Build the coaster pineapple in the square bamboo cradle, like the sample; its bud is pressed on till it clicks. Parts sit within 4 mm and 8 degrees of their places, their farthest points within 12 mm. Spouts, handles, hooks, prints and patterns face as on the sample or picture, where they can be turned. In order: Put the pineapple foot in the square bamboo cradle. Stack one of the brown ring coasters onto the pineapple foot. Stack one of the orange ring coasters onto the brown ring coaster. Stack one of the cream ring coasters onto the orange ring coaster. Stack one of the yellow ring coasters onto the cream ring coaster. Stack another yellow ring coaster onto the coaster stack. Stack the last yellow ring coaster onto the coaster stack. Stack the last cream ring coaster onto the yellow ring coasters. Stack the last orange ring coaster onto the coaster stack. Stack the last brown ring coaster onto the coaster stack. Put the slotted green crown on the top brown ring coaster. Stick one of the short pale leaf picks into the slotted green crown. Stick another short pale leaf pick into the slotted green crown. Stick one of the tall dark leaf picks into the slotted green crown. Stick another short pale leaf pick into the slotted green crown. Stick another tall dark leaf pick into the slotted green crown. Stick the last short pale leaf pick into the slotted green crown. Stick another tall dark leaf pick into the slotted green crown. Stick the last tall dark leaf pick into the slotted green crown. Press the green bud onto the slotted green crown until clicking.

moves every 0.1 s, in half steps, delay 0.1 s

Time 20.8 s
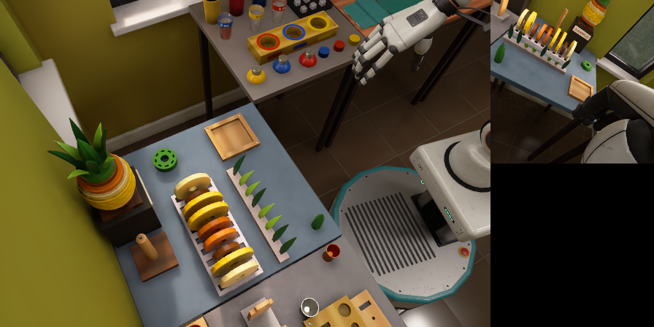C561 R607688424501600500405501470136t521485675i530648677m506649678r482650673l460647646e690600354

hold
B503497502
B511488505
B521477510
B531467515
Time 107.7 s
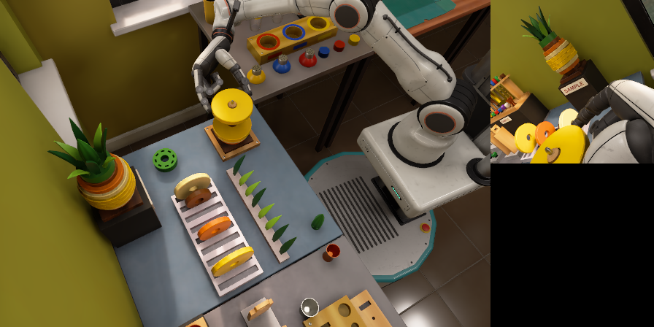C561 R496708412547530417413502451071t522504677i522628679m509564589r486561579l469559572e571644435

R502566500
R504554499
R504540499
R502528498
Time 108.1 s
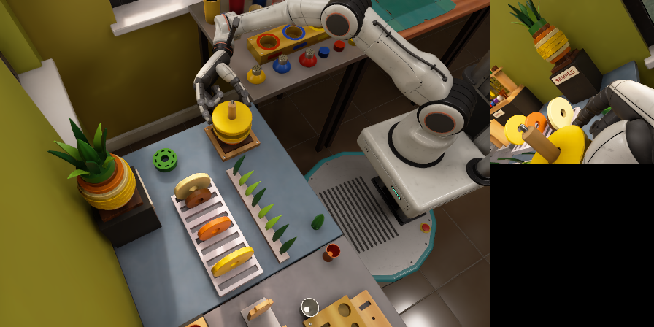C561 R496721412547529417413502451071t522504677i522628679m509564589r486561579l469559572e568651436

R502520500
hold
hold
R502498498
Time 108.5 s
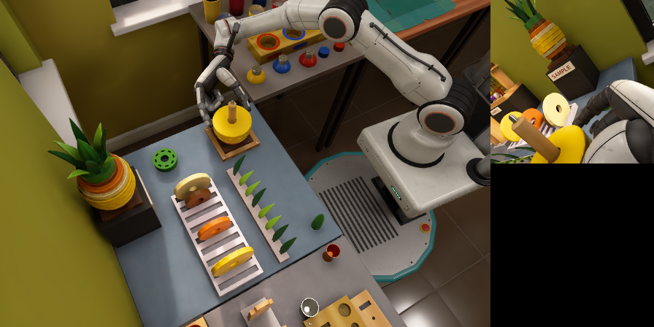C561 R496725413547530417413502451071t522504677i522628679m509564589r486561579l469559572e567654437

R502498498
Rt503528499i501472499
R502498498t501509501i500491501
R502500500t499500500i500501500
Rt499499500i500501500
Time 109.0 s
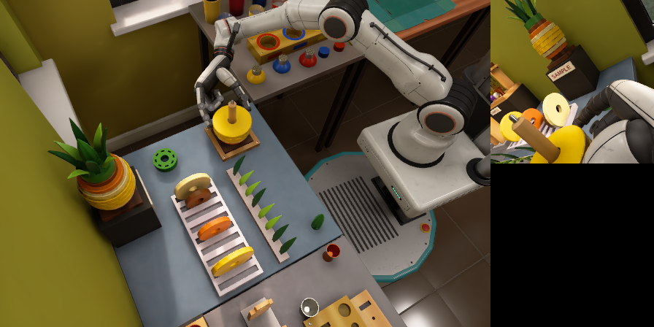C561 R496725412547530417413502451072t522503677i521629679m509564589r486561579l469559572e567654437

Rt500499500i500502500
Rt500498500i500502500
R502496498t500495500i500504500m500499502r500499502l500499502
R499488504t500495500i500505500m500499508
R497474508m500499508r500497508l501499506
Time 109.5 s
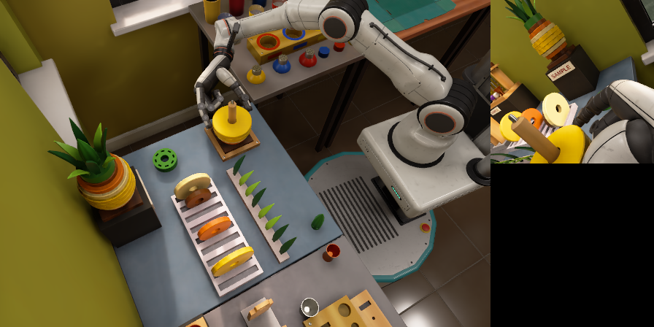C561 R495725413547530417413502451079t521498677i521634679m509563591r486560580l468558573e567654437

R497456506504500502500t500498500i500502500m500500509r500498506l502496506
R501438496508500503500m500499508l501498507
R505420474515498506500r500500503l501499506
R506408452525498509500m500500503r500500503
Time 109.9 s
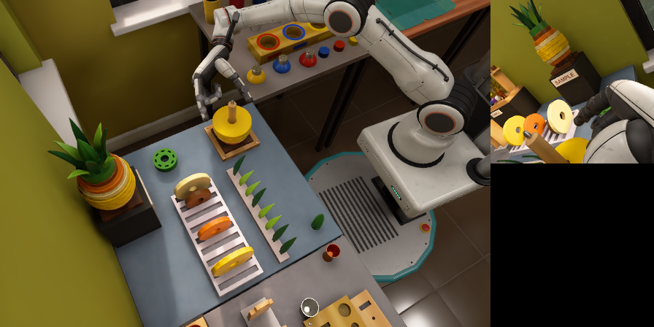C561 R495712412546536419413503451083t521495677i521638679m509561604r486558588l469555582e571644434

R505412430531498512500r500500503
R503428412534498515500r500500503l500500501
R503450400536498515500r500500503
R501466395536498515500m500500501
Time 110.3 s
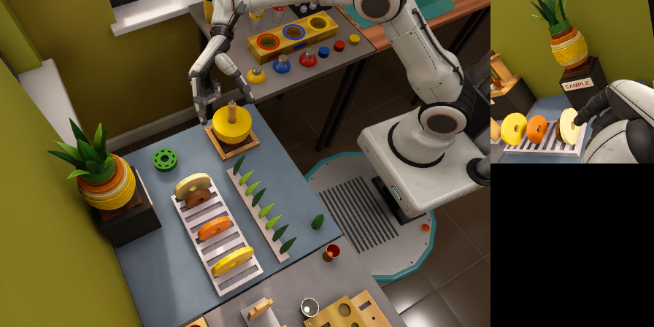C561 R495699395543559432413507451083t521495677i521638679m509562605r486558592l469555584e582621418

R500482389534496515500r500499502
R499490385534496516500
R499498383536498517500
R499502385536498517500
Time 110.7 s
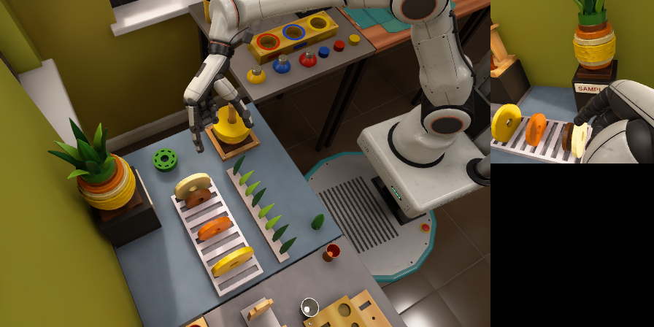C561 R494698374538577449414510451083t521495677i521638679m509562606r486557594l469555584e589612406

R499506383534496516500
R499506383534496516500
R501506379534496516500
R503506379534496516500
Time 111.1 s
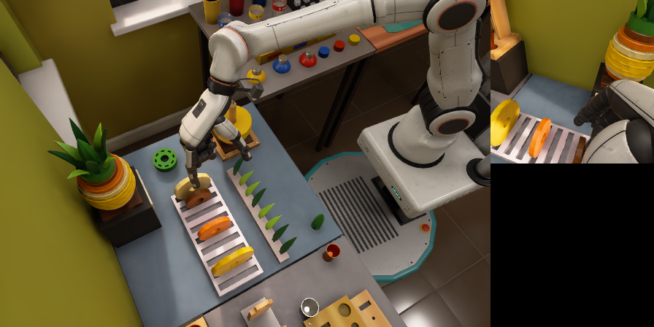C561 R493700350530591472414514451083t521495677i521638679m509562606r486557594l469555584e597607393

R505510384534496516500
R509512382534494516500
R515514383534494514500
R521518386534494514500
